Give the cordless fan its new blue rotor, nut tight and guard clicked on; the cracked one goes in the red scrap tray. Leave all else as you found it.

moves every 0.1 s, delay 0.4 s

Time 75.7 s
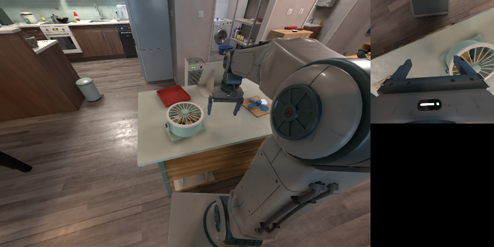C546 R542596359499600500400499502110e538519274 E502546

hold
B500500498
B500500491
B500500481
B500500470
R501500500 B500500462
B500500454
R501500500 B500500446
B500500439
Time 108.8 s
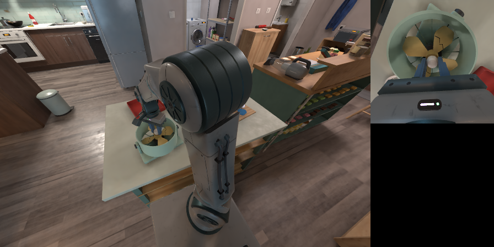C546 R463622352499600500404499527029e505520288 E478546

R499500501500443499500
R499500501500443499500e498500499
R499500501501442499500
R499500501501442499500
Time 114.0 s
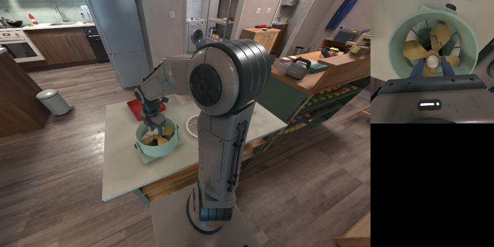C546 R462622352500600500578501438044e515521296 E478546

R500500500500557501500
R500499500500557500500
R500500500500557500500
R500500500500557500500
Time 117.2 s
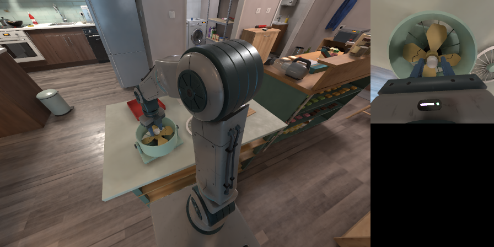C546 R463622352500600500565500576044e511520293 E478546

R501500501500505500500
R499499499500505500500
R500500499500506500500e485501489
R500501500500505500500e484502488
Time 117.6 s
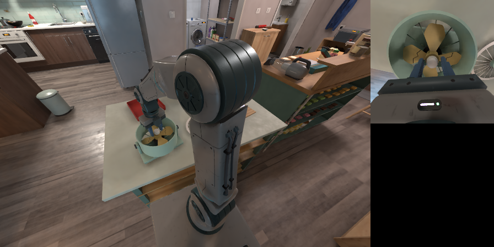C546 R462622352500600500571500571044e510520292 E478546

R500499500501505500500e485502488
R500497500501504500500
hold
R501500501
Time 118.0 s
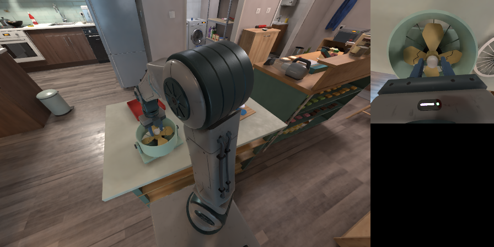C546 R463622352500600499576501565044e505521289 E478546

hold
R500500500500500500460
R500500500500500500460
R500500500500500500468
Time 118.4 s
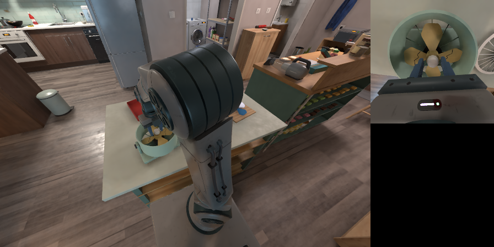C546 R462622352500600500579500561044e502521286 E478546

R500500500
hold
R500500500500484500500
R500500500500463499500
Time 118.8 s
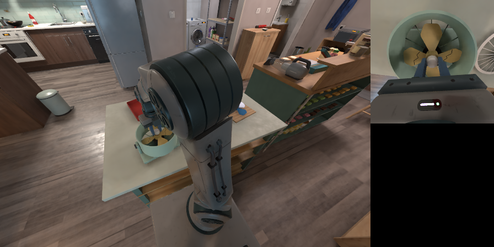C546 R463622352500600500579500561029e502521286 E478546

R500500500500450499500
R500500500500446499500
R500500500500445499500
R500500500500446499500
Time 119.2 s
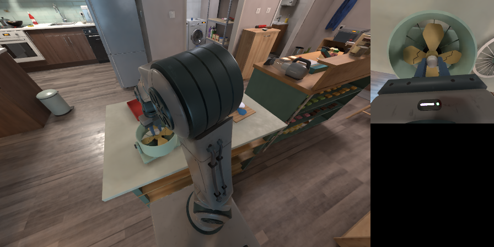C546 R463622352500600500569500573029e502521286 E478546

R500500500500446499500
R500500501500445499500
R500500501500445499500
R500500501500446499500
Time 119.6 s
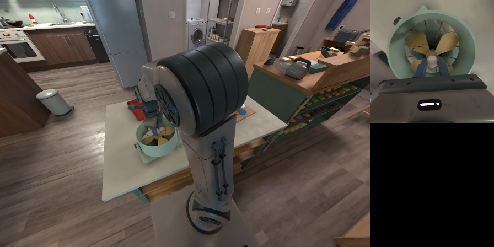C546 R463622352499600500497500600029e504521287 E478546

R500500501500446499500e498500499
R500500501500446498500
R500500501500445498500
R500500501500445499500
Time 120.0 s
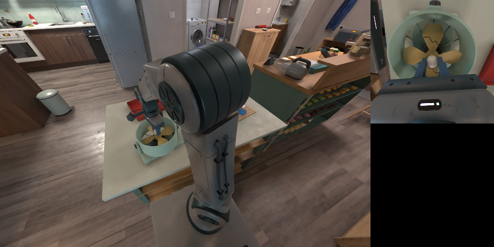C546 R463622352499600500427499568029e505520288 E478546

R500500501500446499500
R500500501500446499500
R499500501500445499500
R499499501500445498500
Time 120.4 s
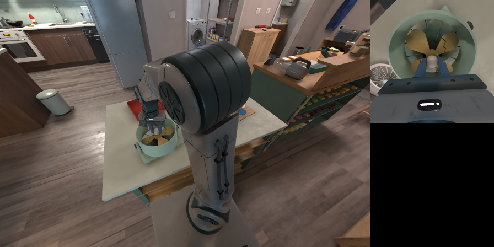C546 R463622352499600500400499495029e505520288 E478546

R499499501500446498500
R499499501501446499500
R499499501501446500500
R499499501500445500500
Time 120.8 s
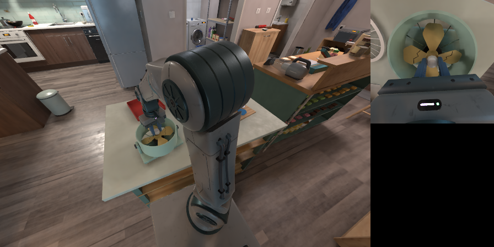C546 R463622352499600500433499425029e506520288 E478546

R499499501500445500500
R499499501500446500500
R499499500500446499500
R499499500500445499500
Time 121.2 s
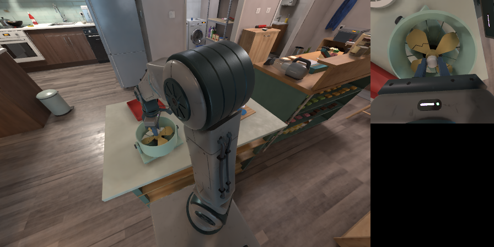C546 R463622352500600500506500400029e506520289 E478546

R499499500500445499500
R499499500500446499500
R499499500500446499500
R500499500499446499500
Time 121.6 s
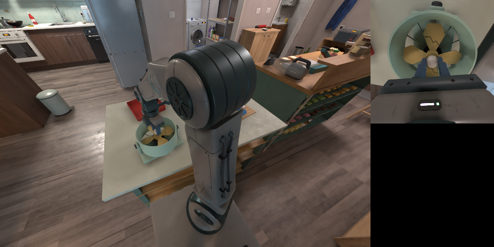C546 R463622352500600500576500434029e507520289 E478546

R500499500499459499500
R500499500500479499500
R500499500500491499500
R500499500500495499500
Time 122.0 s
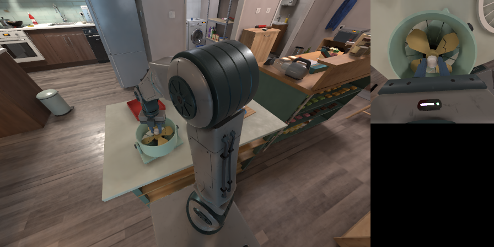C546 R463621352499600500600501508029e508520290 E478546

R500499500500495499500
R500499500500495499500
R500500500500494499500
R500500500500494499500
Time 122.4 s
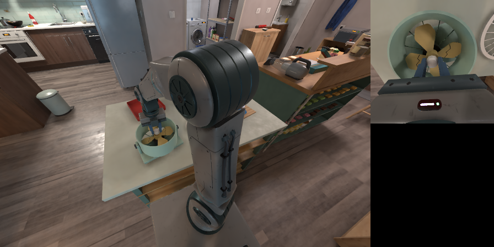C546 R463621352499600500593501538029e508520290 E478546

R500500500500495499500
R500500500500495499500e506500504
R500500500500495499500e509500508
R500501500500495499500e510500509
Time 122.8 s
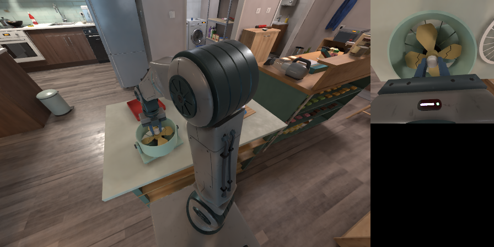C546 R463621352499600500589501545029e508520290 E478546

R500500500500494500500e510500509
R500500500500494500500e511501509
R500501500500494499500e511501510
R500501500500495500500e511502510
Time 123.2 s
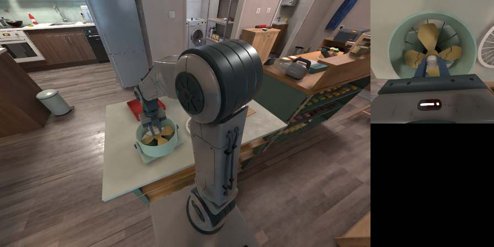C546 R463621352500600500586500551029e510520292 E478546

R500500500500495500500e512502509
R500500500500495500500e511502509
R500500500500495500500e510501509
R500499500500495501500e509501508
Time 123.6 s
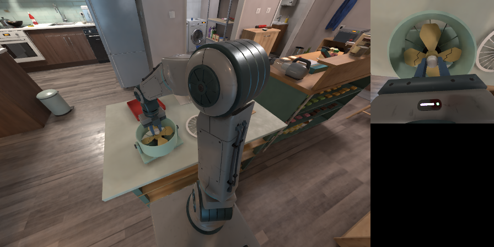C546 R463621352501600500581500559029e514521295 E478546

R500497500500496501500
R500493500500498500500e504500500
R500493500e503500499
hold
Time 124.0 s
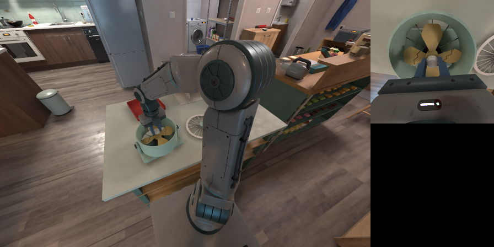C546 R463621352500600500577500564029e519521299 E478546

hold
R499498500
R498488500e503500497
R496477501e505499497
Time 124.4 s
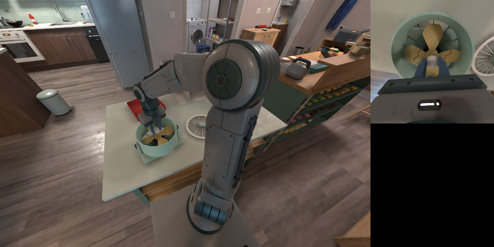C546 R463619352500600500575500566029e521521300 E478546

R487476503500502500500e504502507
R474482506500505500500
R460492508500510500500
R452498509500515500500
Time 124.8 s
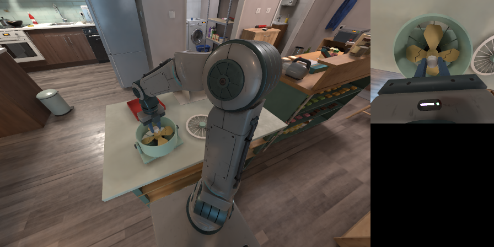C546 R462616352500600500575500567029e521521299 E478546

R448501510500518500500
R448503511500519501500
R450510510501519501500
R453518509501520500500
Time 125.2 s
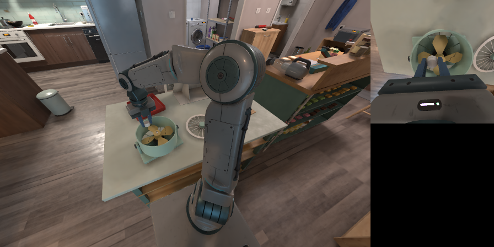C546 R450609355500600500581500558029e521524307 E478546

R457528508501520500500
R462535508500520501500
R464538507500519501500
R465539507501519501500
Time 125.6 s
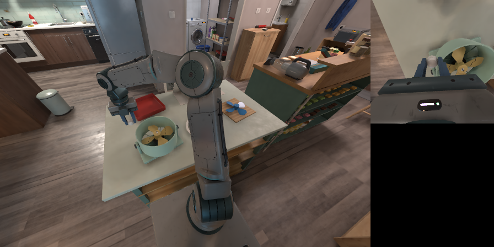C546 R428612359500600500594500534029e508532323 E478546

R467540507501516501500
R471540507501513501500
R480537505500508501500
R490531502
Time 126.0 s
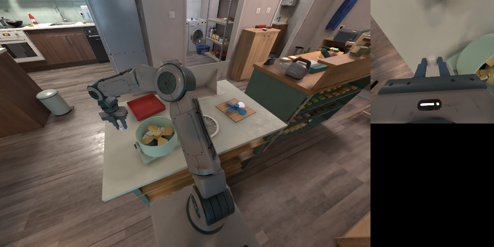C546 R412626362501600499600499506029e492543333 E478546

R498523501
R500516500
R500508500
hold
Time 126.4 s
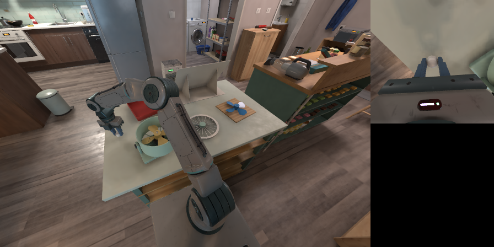C546 R401643364500600500599500490029e480554337 E478546

hold
R500502501
hold
R500501501
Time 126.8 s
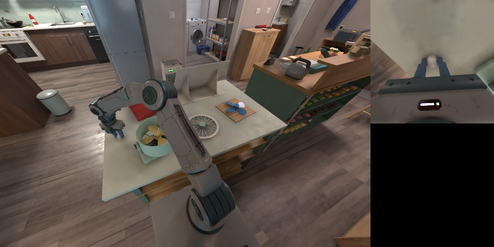C546 R400647364500600500599500490029e478556339 E478546

hold
hold
R501501500500500500537
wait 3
R500496501
R500488500
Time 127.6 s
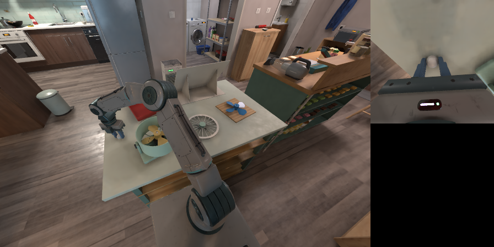C546 R401648364500600500599500490046e478556339 E478546

R502479499
R506472499500501500500
R511469498501506500500
R516468497501512501500
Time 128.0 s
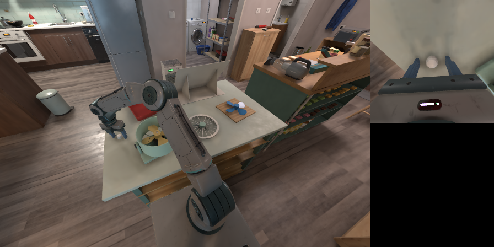C546 R401647364500600500599500490066e478556339 E478546

R521468496501520502500
R523469496502528503500
R523470495502534504500
R523471495502537504500
